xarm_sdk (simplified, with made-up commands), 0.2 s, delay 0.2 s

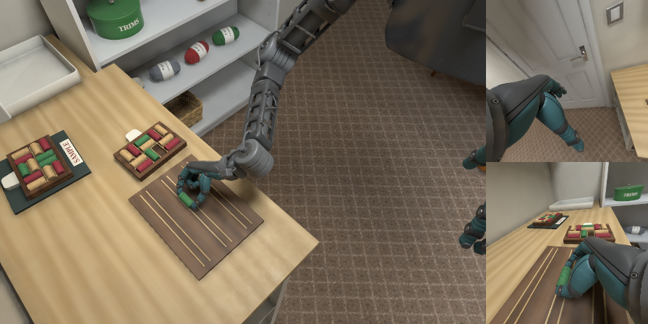R 505 -438 31, 64 -17 -75, -25 -97 1, 29, tips 15 14 125, 15 73 126, 6 43 74, -10 40 65. L 493 54 454, 5 -11 -99, -98 -19 -3, 96, tips 15 12 123, 21 -106 124, 4 -106 125, -13 -107 122. Base. Camera 808 -76 817, -49 -30 -82, -52 85 -1
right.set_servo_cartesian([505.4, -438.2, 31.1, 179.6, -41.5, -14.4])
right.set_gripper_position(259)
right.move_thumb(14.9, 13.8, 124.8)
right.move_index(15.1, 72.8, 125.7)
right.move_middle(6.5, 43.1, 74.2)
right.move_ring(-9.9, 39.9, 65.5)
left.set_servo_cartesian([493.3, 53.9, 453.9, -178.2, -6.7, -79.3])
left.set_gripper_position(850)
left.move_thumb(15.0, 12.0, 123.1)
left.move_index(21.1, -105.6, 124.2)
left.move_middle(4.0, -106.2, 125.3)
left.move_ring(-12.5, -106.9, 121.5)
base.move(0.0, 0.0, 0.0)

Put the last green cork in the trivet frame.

right.set_servo_cartesian([489.6, -466.9, 66.7, 178.2, -41.6, -12.7])
right.set_gripper_position(111)
right.move_thumb(15.0, 25.8, 123.5)
right.move_index(16.0, 61.2, 123.4)
right.move_middle(6.5, 43.2, 69.4)
right.move_ring(-9.9, 39.9, 60.6)
left.set_servo_cartesian([493.1, 53.8, 453.9, -178.2, -6.7, -79.3])
base.move(-0.1, -0.2, 0.0)
